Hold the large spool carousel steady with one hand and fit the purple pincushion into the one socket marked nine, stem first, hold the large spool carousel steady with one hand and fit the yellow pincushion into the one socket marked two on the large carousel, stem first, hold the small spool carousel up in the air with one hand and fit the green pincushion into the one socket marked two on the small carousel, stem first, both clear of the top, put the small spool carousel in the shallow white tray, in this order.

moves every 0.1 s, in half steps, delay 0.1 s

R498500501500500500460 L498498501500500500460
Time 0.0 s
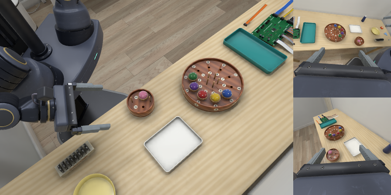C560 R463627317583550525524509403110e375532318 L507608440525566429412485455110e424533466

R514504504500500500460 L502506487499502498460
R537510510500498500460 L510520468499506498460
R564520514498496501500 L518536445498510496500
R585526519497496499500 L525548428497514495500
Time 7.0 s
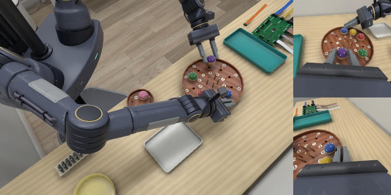C560 R566681342577555533540499408006e457612295 L553671386528556422406500467038e491582463

L500508500
L503516501
L501516502
L498510501
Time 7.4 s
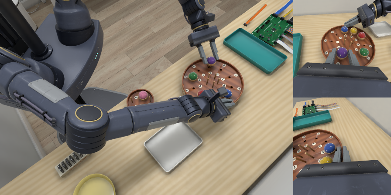C560 R566681342577555533540500408006e457612295 L553674387527556422406500467038e492584463

L497506499
L498508501
hold
hold
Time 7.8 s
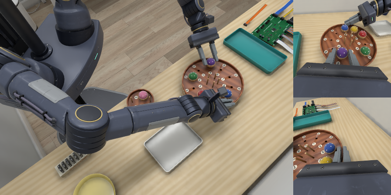C560 R566681342577555533540500408006e457612295 L553676386527556422406500467038e493586463

hold
L500508500
L500518500
L498520501
L497516499500500500510
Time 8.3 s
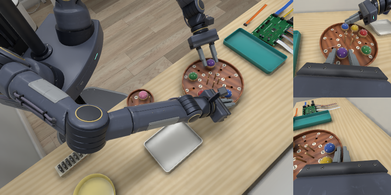C560 R566681342577555533540500408006e458612295 L553679386527556422406500467038e494588463

L497510499500500500507
hold
hold
L497494499
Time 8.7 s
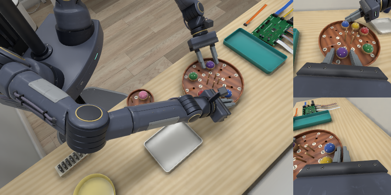C560 R566681342577555533540500408006e457612295 L553680386527556422406500467048e494590463

L497476499
R498498501500502500510 L498454501
R498498501500502500508 L504430500500498500500
L514422497500494500500
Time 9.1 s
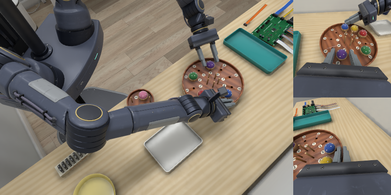C560 R566681342577555533540499408006e458611296 L553674387528556422406500467045e492582463

L547444491500484500500
R497494499 L582476484499474498475
R499478498 L593496483499472498500
R498456501 L582502488497474499500
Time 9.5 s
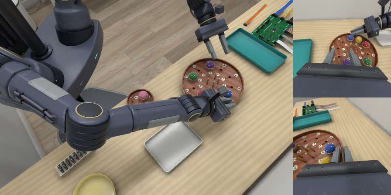C560 R566680342577555533539500408014e458609296 L566664384538555426411500454045e493581456

R496434502 L557506492499480498500
R491426505499498503500 L533512494499488498500
R474440511495498512500 L517508498
R455470522491498521531
